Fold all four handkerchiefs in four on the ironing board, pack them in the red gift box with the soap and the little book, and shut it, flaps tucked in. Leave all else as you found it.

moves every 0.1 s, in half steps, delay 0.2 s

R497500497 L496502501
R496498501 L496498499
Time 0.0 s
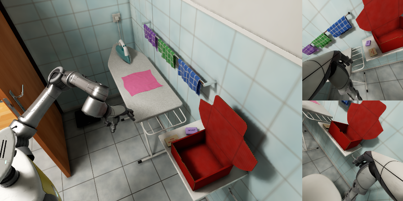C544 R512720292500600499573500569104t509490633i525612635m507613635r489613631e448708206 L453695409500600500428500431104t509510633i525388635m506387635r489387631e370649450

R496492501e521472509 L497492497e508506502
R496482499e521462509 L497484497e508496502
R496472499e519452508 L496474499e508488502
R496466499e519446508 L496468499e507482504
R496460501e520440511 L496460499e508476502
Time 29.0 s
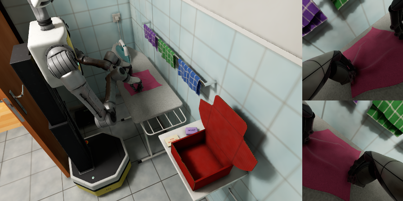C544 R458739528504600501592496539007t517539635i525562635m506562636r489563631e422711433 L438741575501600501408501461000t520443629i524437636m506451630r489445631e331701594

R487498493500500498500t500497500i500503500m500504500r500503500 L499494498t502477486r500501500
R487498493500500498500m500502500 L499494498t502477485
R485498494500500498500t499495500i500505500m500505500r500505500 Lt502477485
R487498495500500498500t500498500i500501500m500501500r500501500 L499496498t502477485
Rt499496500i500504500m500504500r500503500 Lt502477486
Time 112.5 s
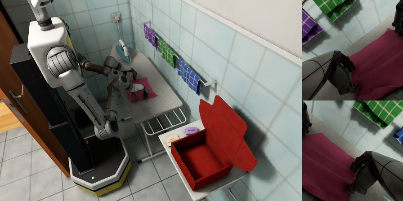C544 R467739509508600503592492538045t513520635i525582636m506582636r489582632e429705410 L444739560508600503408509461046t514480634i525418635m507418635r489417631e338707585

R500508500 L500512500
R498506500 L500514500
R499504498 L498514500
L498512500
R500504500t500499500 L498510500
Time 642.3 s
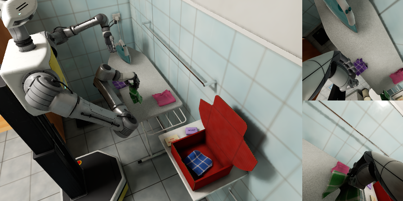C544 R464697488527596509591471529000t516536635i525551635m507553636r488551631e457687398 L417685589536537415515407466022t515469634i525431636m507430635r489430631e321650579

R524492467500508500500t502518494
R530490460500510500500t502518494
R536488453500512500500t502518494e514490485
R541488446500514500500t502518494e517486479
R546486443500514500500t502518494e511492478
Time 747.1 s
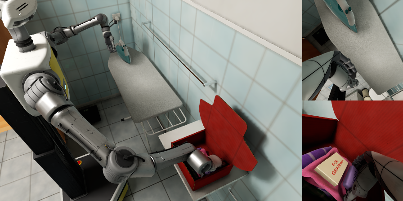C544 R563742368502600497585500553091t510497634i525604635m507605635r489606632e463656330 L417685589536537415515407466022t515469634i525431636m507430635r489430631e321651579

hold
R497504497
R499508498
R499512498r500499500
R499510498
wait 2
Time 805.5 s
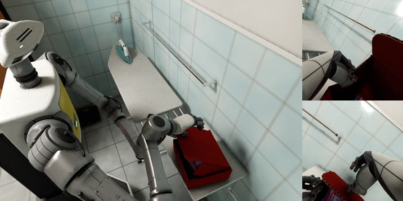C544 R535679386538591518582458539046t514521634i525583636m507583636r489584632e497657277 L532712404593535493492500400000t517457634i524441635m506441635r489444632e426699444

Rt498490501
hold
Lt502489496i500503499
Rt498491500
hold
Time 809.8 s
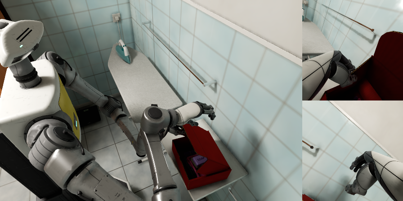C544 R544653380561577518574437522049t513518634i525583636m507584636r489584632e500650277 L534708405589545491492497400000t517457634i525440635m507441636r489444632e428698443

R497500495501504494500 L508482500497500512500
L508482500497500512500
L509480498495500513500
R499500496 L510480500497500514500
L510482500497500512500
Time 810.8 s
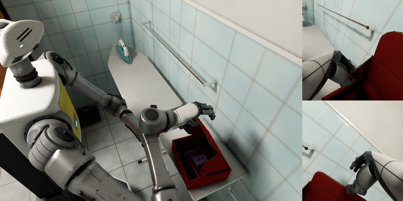C544 R544652380564574517572433519049t513518634i525583636m507584636r489584632e500651278 L538700406579560489493490401000t517457634i525440635m507441636r489444632e435693440

L499500496t501490496
Lt501490496
Lt501490496
Lt501492498i500503499r500501500
Lt500497500i500501500r500501500
L499500498t500501500i500499500m500499500r500499500
hold
Li500499500m500498500r500498500
Lt500501500i500499500
Lt500502500i500497500m500497500r500497500
Lm500498500
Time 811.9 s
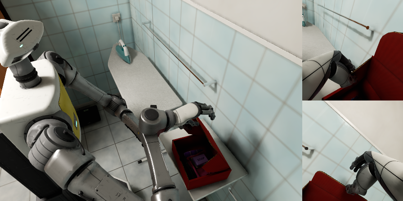C544 R544652380564574517572433519049t513518634i525583636m507584636r489584632e500651278 L538700406579560489493490401004t517458634i525438635m507439636r489442632e435693440

Lr500499500
Lt500501500i500501500m500499500r500497500
Lt500503500i500499500m500498500r500494500
Lt499505501i500498500m500497500r500493500
hold
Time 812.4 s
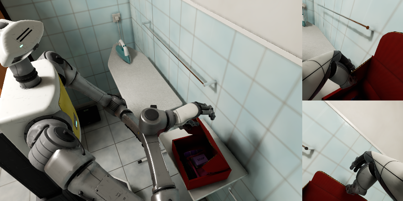C544 R544652380564574517572433519049t513518634i525583636m507584636r489584632e500651278 L538700406579560488493490401009t517461634i525436635m507436636r489437632e435693440

hold
Lt500501500
Lt500503500i500497500m500497500r500497500
L499500498
hold
hold
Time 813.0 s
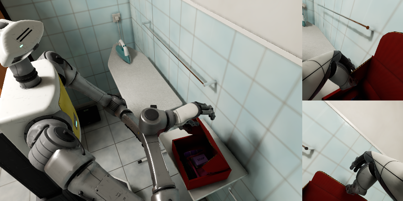C544 R544652380564574517572433519049t513518634i525583636m507584636r489584632e500651278 L538700406579560488493490401019t516467635i525432635m507432636r489430632e435693440

hold
Lt500501500
Lt500503500i500497500m500497500r500498500
L498500500
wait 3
L497500495r500499499
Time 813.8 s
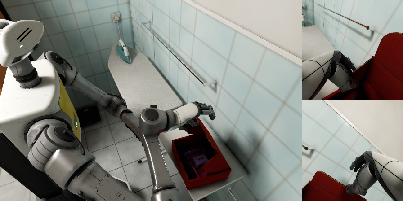C544 R544652380564574517572433519049t513518634i525583636m507584636r489584632e500651278 L538700407579560488493490401027t515471635i525428635m507428636r489428632e435693441

L495500495t500502500i500498500m500498500r500498499
L487502495t500501500i500499500m500499500r500499500
L463502491t500503500i500498500m500497500r500497500
L441502490t500501500i500499500m500499500r500499500
L441500497t500502500i500498500m500498500r500498500e473518518
L455502508e480512526
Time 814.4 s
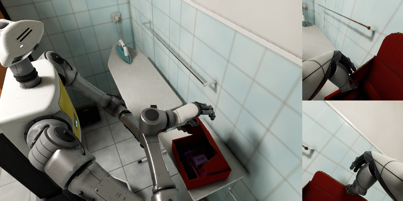C544 R544652380564574517572433519049t513518634i525583636m507584636r489584632e500651278 L533700406579560488493490401031t515473635i525426635m507426636r489425631e431696441

L470504524e480510534
L477506538e478508542
L479506544e477506546
L480504541e478506542
L483502529e484502533
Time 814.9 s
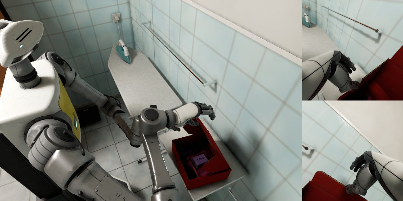C544 R544652380564574517572433519049t513518634i525583636m507584636r489584632e500651278 L523701412579560488493490401033t515474635i525425635m507424636r489424631e424700449

L490502518
L494502507
hold
hold
hold
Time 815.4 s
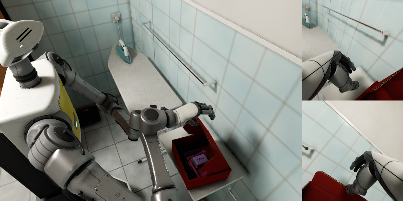C544 R544652380564574517572433519049t513518634i525583636m507584636r489584632e500651278 L520702418579560488493490401033t515474635i525425635m507424636r489424631e421700453

L499498498
L498498500504504499500t500501500
R495502495500500498500 L500496502506508499500i500499500m500499500r500499500
Rt500501500m500499500r500499500 L499496504509510498500
R495502495 L499492506513514497500t500501500i500499500r500499500
R495502497i500499500 L500490508515518497500
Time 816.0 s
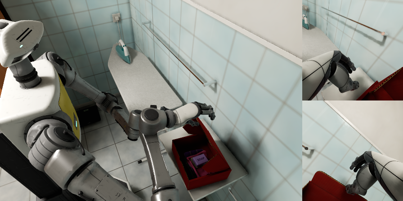C544 R543652380565574517571433519049t513518634i525583636m507583636r489584632e500652278 L520701419579560487489494401035t514474635i525424636m507424636r489423631e421700456

R493502496t500501500r500499500 L502488509517522496500t500502500i500498500m500498500r500498500
R493504494500500498500t500501500m500499500r500499500 L502488509521524497500t500501500i500499500m500499500r500499500e502474564
R493506494t500501500 L502486509522526495500t500502500i500498500m500498500r500498500
R495506495i500499500r500499500 L504486509522526495500t500501500i500499500m500500499r500499500
R495504495500500498500t500501500m500499500 L506486510522526495500t500503500i500498500m500498500r500498500
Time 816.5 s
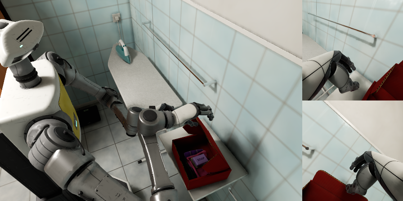C544 R542653379566573518571432519047t513519634i525582636m507582636r489583632e499653278 L521698422578560483472509405038t514476634i525422636m507422636r489422631e420695469

R495506495t500502500i500498500r500498500 L506488508522526495500t500501500i500499500m500499500r500499500
R495506495m500499500 L507488506522526495500t500502500i500498500m500497500r500498500e500460564
R497506495t500502500m500499500 L507488506522528495500t500501500i500499500m500499500r500499500e502456564
R497506497500500498500m500499500 L507488506521528497500t500503500i500498500m500498500r500498500e500456562
R497508497i500499500m500498500r500499500 L507488506521526497500t500501500i500499500m500499500r500499500e499456555
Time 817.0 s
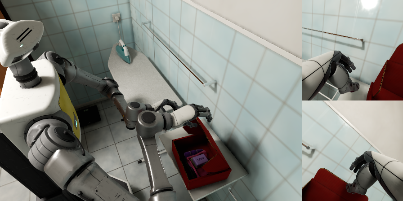C544 R541654379566573518570431519043t514521634i525580636m507581635r489581632e499654277 L523695424576561477451529418043t514478634i525420636m507420635r489419631e420687483

R497508495m500499500 L509488504522526495500t500503500i500498500m500498500r500498500
R499508494500500498500t500502500i500498500m500498500r500498500 L510490502522526495500t500501500i500499500m500499500r500499500
R499506496m500499500 L510490502522526495500t500503500i500498500m500498500r500497500
R499506496t500502500i500498500m500498500r500498500 L510490502522528495500t500501500i500499500m500499500r500499500
R499508496 L512490503522528495500t500502500i500497500m500497500r500498500e504448544
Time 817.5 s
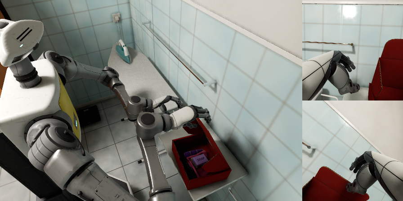C544 R541656379567572518569430519039t514523634i525578636m507578635r489579632e498655277 L525692426572564472435546439047t513481634i525418636m507418635r489417631e421677494

R501510496t500502500i500498500m500498500r500498500e509502514 L512490501521526497500t500501500i500499500m500499500r500499500
R503510497t500504499i500497499 L515488499521526497500t500503500i500498500m500498500r500497500
R503510497t501508498i499495499m500498499r500497500 L515490497524526495500t500501500i500499500r500499500
R503510497t500501500i500499500m500499500 L515490495522526495500t500502500i500497500m500498500r500498500
R502510499t500503500i500498500m500499500r500498500 L516492493521526497500i500499500r500499500
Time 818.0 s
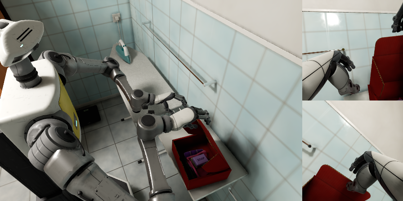C544 R542658379567572518569430519030t515528634i525574635m506576635r489576632e497655277 L529689427567567469426560470053t513484634i525415636m507414635r489414631e423665503

R502512499t500498501i500500501 L518490494521528497500t500503500i500498500m500498500r500497500e512458517
R505514497t500501500i500498500m500497500r500498500 L520490494522528495500t500501500i500499500r500499500e516460512
R507514497t500503500m500499500 L521492490522526495500t500502500i500497500m500498500r500498500
R507512497t500501500i500498500 L521492489521526497500i500499500
R507512497t500501500m500497500r500498500 L523490489521526497500t500503500i500498500m500498500r500498500
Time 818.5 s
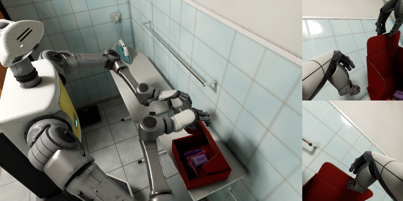C544 R543661380567572518569430519028t515529634i525572635m506573635r489573632e497657277 L533688426562571467424565498058t513486634i525412636m507412635r489412631e427654506

R509512498t500503500i500498500m500498500r500497500 L523490489522526495500t500502500
R507512497t500500501m500499500r500498500 L519492488519524496500t500502500i500498500m500498500r500498500
R507510497t500501500m500497500r500499500 L517492488517520498500r500498500
R505510497t500503499i500497499m500498500 L513492489513516497500
R502508499t500501500i500499500m500499500 L511492488509512496500i500499500
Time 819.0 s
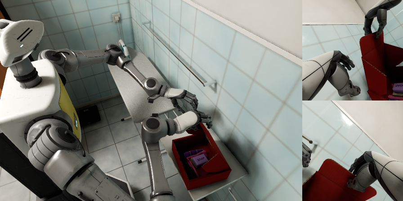C544 R546664380567572518569430519023t515531635i525569635m506571635r489570631e496658277 L540686424557576468430565530063t512489634i525409636m507409635r489409631e432648506

R500506498m500499500 L506496491507508497500
L502496492504506499500
hold
R499500496
hold
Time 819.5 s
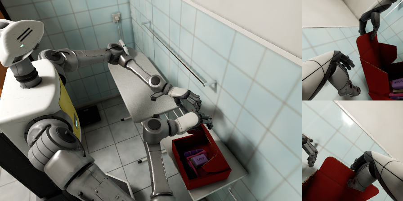C544 R546665381567572518569430519020t516532634i525569635m506569635r489570631e496658277 L542686423556577468434564538064t512489634i525409636m507409635r489408631e433647505

hold
L499498494
Rt500503500i500498500m500499500r500498500
Rt500504499r500497500
Rt501511497i499494498m500497499
Rt502518494i499491497m500495498r500497500
Rt501514496r500497500
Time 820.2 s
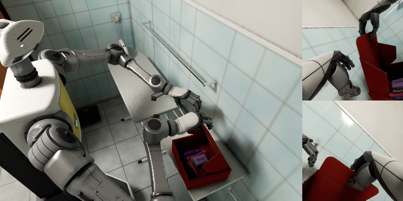C544 R546665381567572518569430519013t516537634i525565635m506567635r489567631e496658277 L542686423556577468434564538064t512489634i525409636m507409635r489408631e433648505

Rt501515494i499492497m500495498
Rt501516493i499490496m500496499r500497500
Rt501516493i498488496m500496499r500497500
Rt500515494m500495499r500497500
Rt501516493i498487495r500495498
Rt501517493i499487495m499494498
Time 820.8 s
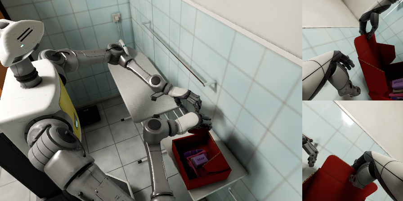C544 R546665381567572518569430519000t518547631i524560634m507561634r489562631e496658277 L542686423556577468434564538064t512489634i525409636m507409635r489408631e433648505

Rt501518492i499487495
Rt501518492
Rt501518492i498487495
Rt501518492
Rt501518492r500497499
Rt501519492
Rt501519492
R497502495501500496500t501518492
R497504495501500494500t501518491
R493508494505500489500t500518491i498486494
R491510496506500483500t500518492e499518514
R489512495505500479500t500518492
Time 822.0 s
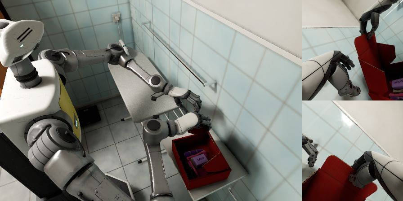C544 R546665380570568519566427518000t518547631i525560634m506561634r489562631e495660276 L542686423556577468434564538064t512489634i525409636m507409635r489408631e433648505

R491512494505500479500t500518492
R491512494507500479500t500518492
R493514496507500479500t500518492m500494497
R493514496505500479500t500518492
R493516494505500479500t500518492
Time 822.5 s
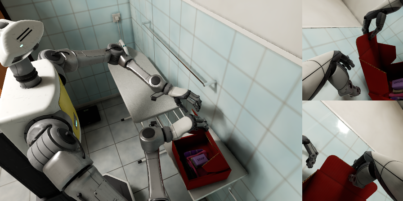C544 R544667380581554522553416514000t518547632i525560634m506561634r489562632e491664275 L542686423556577468434564538064t512489634i525409636m507409635r489408631e433648504

R493516494507500477500t500518492
R493516494507500477500t500518492e501518521
R495516495505500479500t500518492
R497516495505500479500t500518492
R495516495507500479500t500517492
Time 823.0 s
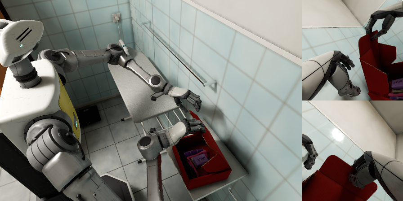C544 R542669380590536525535407509000t518547631i525561634m506561634r489562632e488668275 L542686423556577468434564538064t512489634i525409636m507409635r489408631e433648504

R493514494507500479500t500518492i497485493
R495510497504500484500t500518492
R497506495502500490500t500518492
Rt500518492
Rt500518492
